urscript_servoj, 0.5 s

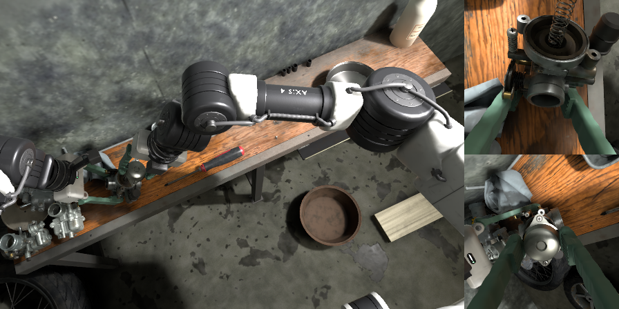R joints 135 -9 -78 62 -63 -10 2, 739 231 130, 24 54 -81, -36 -72 -59, 45. L joints 147 34 -117 65 -65 35 -158, 762 322 27, -8 -34 -94, -97 22 0, 42. Torso joints 29. Camera 421 102 805, 35 -11 -93, -42 -91 -5
servoj([2.3499, -0.1632, -1.3644, 1.0833, -1.0969, -0.1806, 0.0314]) # right
rq_move(163) # right
servoj([2.5582, 0.5993, -2.0406, 1.1320, -1.1426, 0.6127, -2.7650]) # left
rq_move(168) # left
set_torso([0.029])

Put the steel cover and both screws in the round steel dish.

servoj([2.4458, -0.1341, -1.3685, 1.1685, -1.2603, -0.2099, 0.0969]) # right
rq_move(183) # right
servoj([2.5512, 0.5984, -2.0414, 1.1292, -1.1389, 0.6126, -2.7647]) # left
rq_move(186) # left
